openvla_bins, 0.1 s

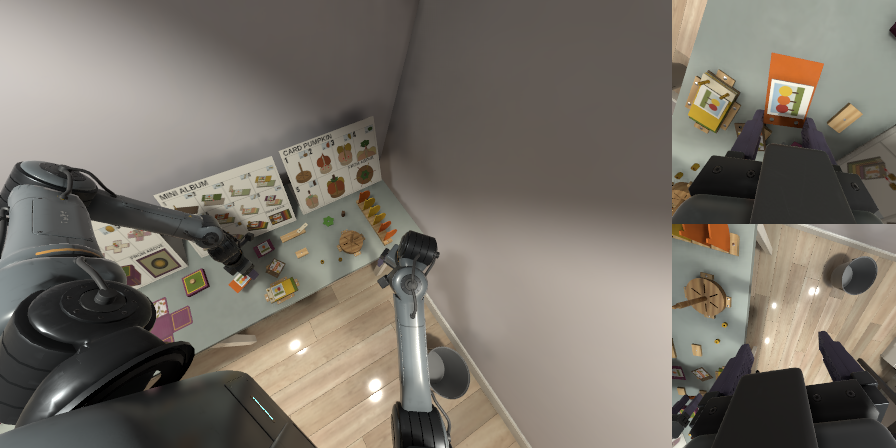R 183 148 705, 0 44 90, 79 55 -27, 94. L -333 179 877, 5 51 86, -80 -49 34, 55. Base. Camera 924, 0 -44 -90

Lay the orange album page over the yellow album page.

128 128 128 128 128 128 255 132 132 126 126 109 96 121 128 128 128
